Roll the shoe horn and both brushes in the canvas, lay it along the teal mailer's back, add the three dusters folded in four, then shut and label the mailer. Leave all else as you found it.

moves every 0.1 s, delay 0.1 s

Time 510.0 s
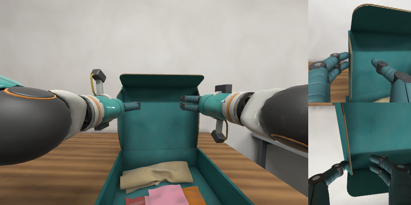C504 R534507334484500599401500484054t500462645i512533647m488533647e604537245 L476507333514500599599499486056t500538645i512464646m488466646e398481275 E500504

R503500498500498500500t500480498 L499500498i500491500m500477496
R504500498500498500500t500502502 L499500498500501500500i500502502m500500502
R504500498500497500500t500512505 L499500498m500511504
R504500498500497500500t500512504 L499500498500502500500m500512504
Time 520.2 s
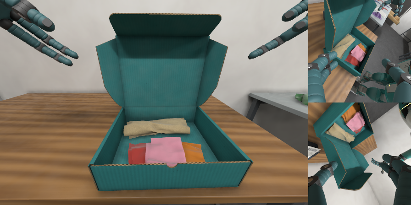C523 R564494310417555506463454419097t500442645i512557647m488556647e632451236 L455495308579559513544457421097t500558645i512444647m488444647e367470241 E500524

R503493510490508501500e496495506 L497492511491492499500
R502493511490508502500 L497492512491493499500
R501492512489508502500 L497491513490493499500
R502493512489508501500 L498491514490492499500
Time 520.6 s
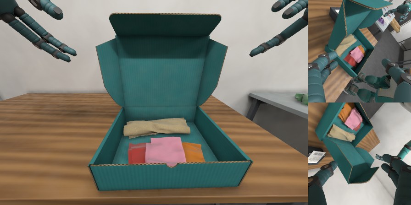C523 R565491315417554508455441433097t500442645i512557647m488556647e630449239 L454491313579560513552446434097t500558645i512444647m488444647e369469244 E500524

R501493512490507501500 L498493514490492499500
R500493512490507501500 L499493513491493499500
R500493512490508501500 L499493513491493500500
R499494512490508501500 L500492513491492500500
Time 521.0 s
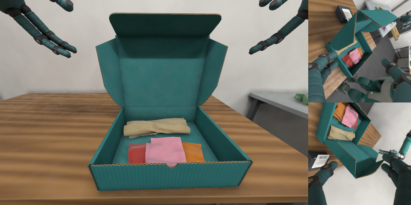C523 R565488320417555509450432447097t500442645i512557647m488556647e628449242 L453488319578561513557437447097t500558645i512444647m488444647e371468248 E500524

R498494512490508501500 L502492514491492499500
R496494513489508501500 L503492515491492499500
R495493514489508501500 L505492516490493499500
R493493513490508501500 L506492516490493499500
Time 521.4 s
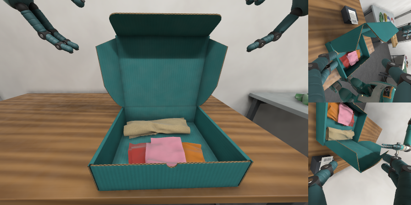C523 R564485326417555510445423467097t500442645i512557647m488556647e625447248 L454484326577562514562430466097t500558645i512444647m488444647e376467256 E500524

R491494513490508501500 L508493515491492499500
R489495512490508501500 L509494513491492499500
R488497510490508501500 L510495512491492499500
R487499508491507501500 L512498510491493499500
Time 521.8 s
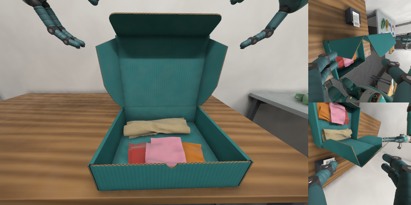C523 R560483332418555512444419487097t500442645i512557647m488556647e621446252 L458481332577563513564425484097t500558645i512444647m488444647e381465262 E500524

R483504506495504501500 L516505507495496499500
R481510504 L517511505
R483512502 L515513503e505502506
R487509501500500500500 L512511501
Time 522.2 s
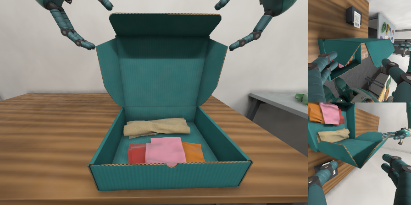C523 R554485334418555512444417495097t500442645i512557647m488556647e619446255 L464483335577563513564424493097t500558645i512444647m488444647e384466265 E500524

R493505500 L507506500
hold
R500500500 L500500500
hold
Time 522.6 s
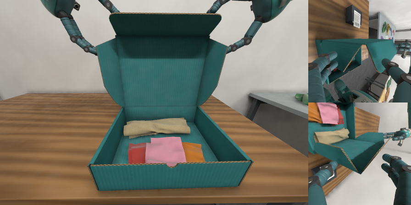C523 R550487334418555512444417495097t500442645i512557647m488556647e618447256 L467486335577563513564424492097t500558645i512444647m488444647e384466266 E500524

R500501500t500505500i500496500m500496500 L501501500t500494500i500503500m500504500
R498503500501500500500t500513500i500488500m500488500 L504502499t500486500i500511500m500512500
R497504500502499501500t500512500 L507504497t500487500
R497504498502499501500i500488500m500488500e500499500 L506504496499500500500i500511500m500512500
R498503497501499501500t500504500i500488500m500488500 L503504496499500499500t500508500i500511500m500501500
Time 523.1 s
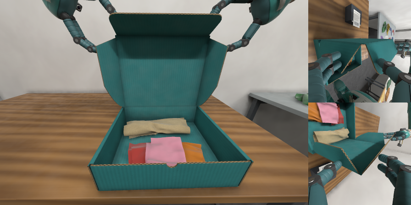C523 R549489334417554512445417493074t500454645i512546647m488545647e619447256 L470487334577563513564423493075t500546645i512454647m488454647e385467266 E500524

R498502497501499501500t500503500i500488500m500488500 L502503496i500511500m500498500
R498503497502499501500t500505500i500498500m500488500 L503503497499500499500i500512500
R499503497t500507500i500503500m500495500 L503502498499500498500i500511500
R499503498501499500500t500511500i500504500m500495500 L503503497499500497500t500490500i500502499m500506500
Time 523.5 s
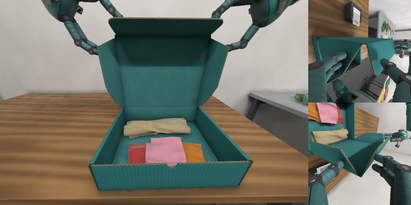C523 R548490333416553513446416491061t500459646i512541647m488533647e620448255 L471488333578561512562422494078t500555645i512467647m488452647e384468265 E500524

R498503498501499501500t500512500m500496500 L503502497
R497503497502499501500t500504499i500494499m500495499 L503502497500500497500
R497503497502498501500t500500499i500491499 L504502498500500496500i500498500
R497504498501498501500t500502499i500488499m500493499 L503503499500500496500t500495500i500503500m500507500
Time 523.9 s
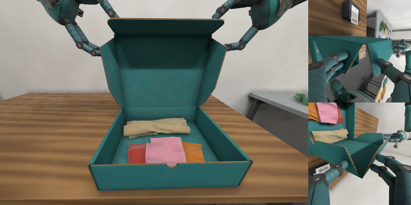C523 R547491332415551512447416487052t500465645i512540646m488529646e620449255 L472489331581558512559419494067t500545646i512466646m488456647e383470264 E500524

R497505499501499502500i500491500 L504504499500500496500
R497505499502499502500t500503500i500494500 L504503499500500495500
R498505499502498502500t500503500i500496500m500495500 L504503499501501495500
R497505500502498502500t500503500i500496500m500494500 L504504500501501495500
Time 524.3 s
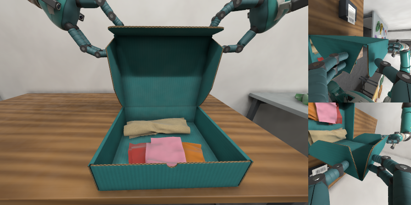C523 R547492331413548512450415484044t500469645i512534646m488526646e621450255 L473490331584553512553416493059t500541646i512468646m488462647e382473264 E500524

R497506500502498502500t500503500i500496500m500495500 L504504500501501496500
R496505500501498502500 L503503500
R496505500501498501500 L503502500501501498500
R496505500501498501500 L503502500
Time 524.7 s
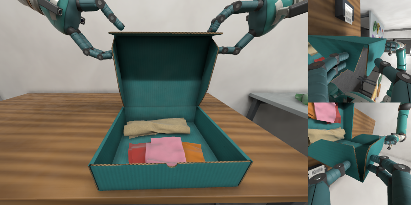C523 R546493331412546511453414481039t500471644i512530646m488524646e621452256 L474491331586549512550414492058t500541646i512469646m488462647e382475264 E500524

L503502501500501499500t500494499i500506500m500506499
R497504501500499500500 Lt500493499m500507499
L502501501t500492499i500507500m500507499
Lt500492499i500509499m500507499
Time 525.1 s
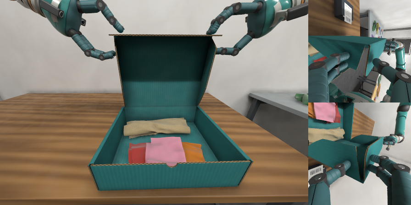C523 R546493331411545511454414479038t500472644i512530646m488524646e621453256 L474492331587549511550414492048t500535645i512471646m488468646e382476264 E500524

Lt500492499i500509499m500507499
Rt500499500m500498500 Lt500493499i500511499m500506500
Rt500498501i500501500 Lt500498500i500508500m500502501
Rt500497501m500499500 Lt500498500i500509500m500501501
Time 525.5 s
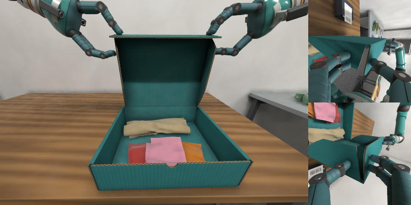C523 R546493331411545510454414479038t500471644i512530646m488524646e621453256 L474492331587549511550414492039t500530644i512473646m488475645e382476264 E500524

Li500509499m500501500
Rt500499500 Lt500497500
Rt500501500i500499500m500498500 Li500509499
R497503499m500497500 L503500499501501499500m500501500
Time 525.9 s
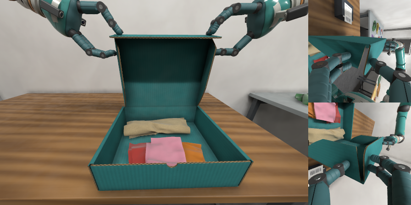C523 R546493331411545510454414479040t500470645i512531646m488524646e621453256 L474492331587549511550414492039t500530645i512473647m488475646e382476264 E500524

R496505497501498499500t500504500i500497500m500495500 L504500497502502499500i500510498
R496506494502498499500 L504501494502503499500i500510498m500502500
R497506492502498499500 L503501493503503499500m500501500
R497506491503497499500t500502500 L502502492504502500500i500500499m500499500
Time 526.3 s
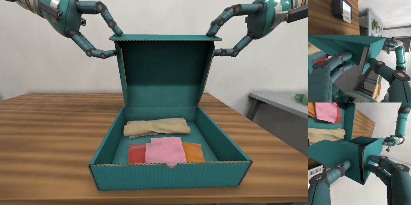C523 R545494329411545510454415476037t500472645i512528646m488523646e622453255 L475493329587548510549414488035t500528645i512475647m488477646e381477263 E500524

R497507489504496498500t500500499i500501500m500497500 L502503489504503501500t500501501i500499500m500498501
R497508486504496498500t500499500m500498500 L502504487505504501500i500496500m500495501
R498510485505496498500i500502500 L502506486506504501500i500496501m500496501
R498508490504497499500t500498500 L501505490
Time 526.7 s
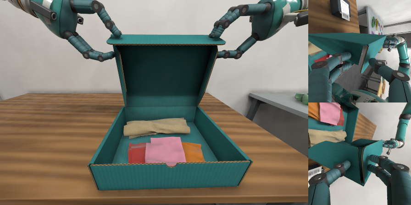C523 R545496324412546509453418467038t500471645i512529646m488524646e624453251 L475494323587549510550416479039t500529645i512473646m488473646e378477259 E500524

R498505496i500502500m500498500
L501501501500501500500i500498500
Rt500502500i500499500m500496500
Rt500504500i500497500m500494500 Li500499500
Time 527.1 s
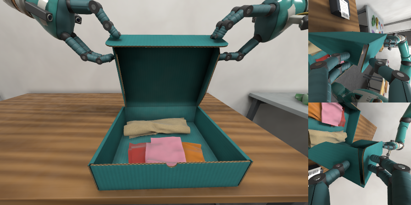C523 R545497323412546509454418465041t500470645i512530646m488525646e625453251 L475495322587549510550416478040t500529645i512471646m488472647e378478259 E500524

R500500500500500500500 L500500500500500500500
Li500500501
Rm500494499
Li500501501
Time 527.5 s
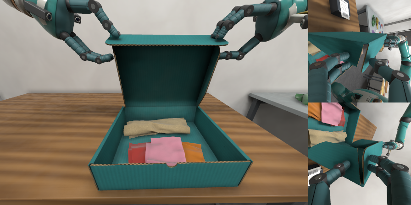C523 R545496323412546509454418465038t500471645i512527646m488524647e625453250 L475494322587549510550416478041t500529645i512470647m488472647e378477259 E500524

Li500502501
hold
R499504497501499499500m500495499 L502503498501501500500i500502500
R500506494502498499500t500501500i500501500m500496499 L502505495502502501500i500502500
R500507492502497499500t500499500i500502500m500497499 L502506493503502501500i500502500
R500508491503497499500 L501507491504502501500i500502500
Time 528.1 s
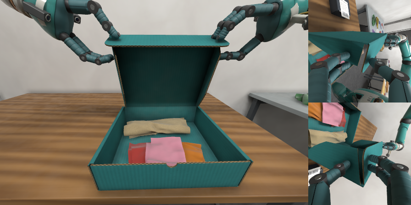C523 R545497321412547509454420463038t500471645i512528646m488525647e626453249 L475496320586550510550417476040t500529645i512471647m488472647e377478257 E500524

R500509489505497499500i500502500 L501507489505503501500
R500510487506497498500t500499500i500502500m500497500 L501508487506503502500
R500512485507497498500 L502510486507503502500
R500513485507497498500t500501500i500499500m500495500 L502511485508504502500
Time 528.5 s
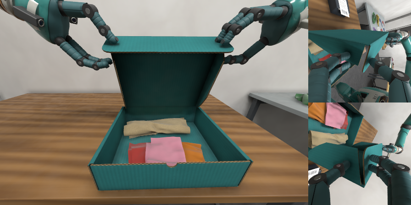C523 R545500315412548509454424455041t500470645i512530646m488526647e628454245 L475499315585551511551421467040t500529646i512472647m488472647e374478254 E500524

R499513485507497498500t500502500m500494499 L502511485508504502500
R499514486507497498500t500503500i500497500m500493499 L501511486508503502500
R499514486506497497500i500498500 L501512486507503503500
R499514487506497497500t500502500i500499500m500494499 L501512487507503503500
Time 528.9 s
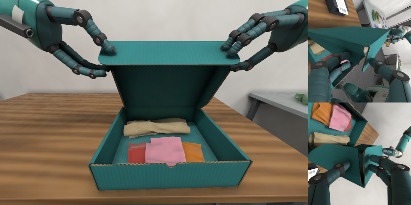C523 R545505309413549510454430445039t500471645i512528646m488526647e631455241 L475504309584552514552427456040t500529646i512472647m488472647e371478249 E500524

R499514488506496497500t500501500i500501500m500495499 L501512488507503503500
R499514489506497497500t500499500i500502500 L501512489506503503500
R499513491505498497500m500496500 L501511491505503502500
R500510494504498498500i500502500 L501509493504503502500
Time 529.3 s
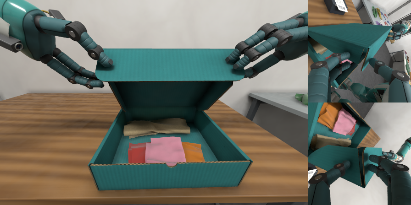C523 R545509304415551511454437437039t500471645i512528646m488525646e632455238 L475508304582554515554434448040t500529646i512471647m488472647e370478247 E500524

R500508496t500499500m500497500 L501506495503502502500
R499506498501499499500t500500501m500496499 L501504497502501501500
Rt500501500i500499500m500495499 Li500503499
R499503501t500502500m500494499
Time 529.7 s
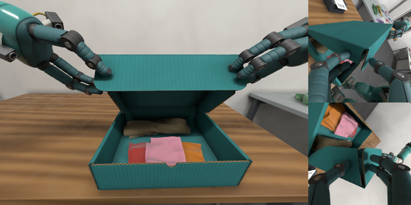C523 R545512301415552511455440434041t500469645i512530646m488526647e633456237 L475511301582556516554437444040t500529646i512471647m488472647e369478245 E500524

R499503501500500499500t500503499i500498500
Ri500499500
Rt500502500m500495500 L501500501
Rt500501500i500501500 L501500501501500500500i500504499
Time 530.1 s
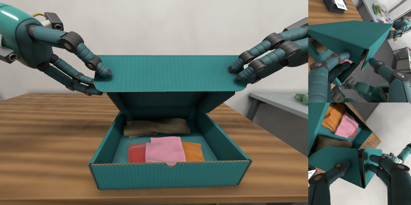C523 R545512301416552511455441433040t500470645i512529646m488526647e633456237 L475511301582556516554437444040t500529646i512471647m488472647e369478245 E500524

R499505499501500499500t500499500m500496500 L501502499502501501500
R500507497502499498500 L501504497503501502500
R500509495503498498500i500501500 L501506495504501503500i500505500
R499510495504498498500 L501508495505501503500
